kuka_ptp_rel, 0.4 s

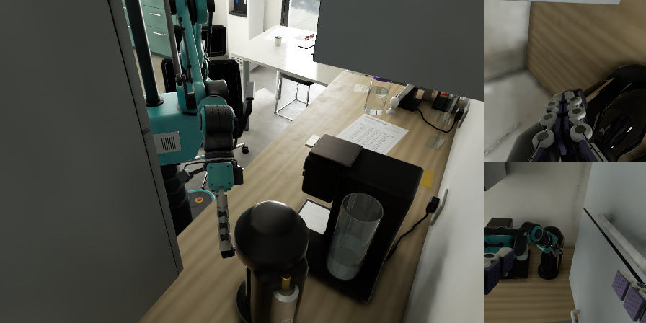R joints 9 -33 78 66 46 112, 458 -78 571, 79 54 -29, 54 -84 -8, 116. L joints 2 39 114 8 45 79, 832 181 246, 71 -7 -70, -70 8 -71, 0. Torso joints 248. Camera 1235 143 802, -75 14 -64, 19 98 -1

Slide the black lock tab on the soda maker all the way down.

R: PTP_REL {A1 0.13, A2 -0.33, A3 -0.26, A4 0.14, A5 0.09, A6 -0.18}
L: PTP_REL {A1 0.05, A2 -5.08, A3 -2.02, A4 0.05, A5 -0.07, A6 -0.07}
L: GRIP(1.0)
